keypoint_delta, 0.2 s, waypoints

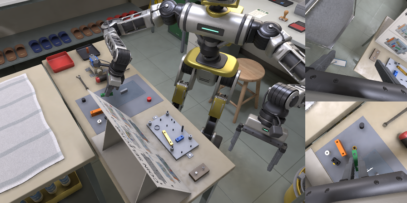R -209 727 746, -41 91 -8, -19 0 98, 11. L 301 622 357, -27 88 -39, -83 0 56, 110. Base. Camera 803, 0 73 69, 100 0 0

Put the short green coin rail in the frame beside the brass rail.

R519497498505500495503500472 B500500500
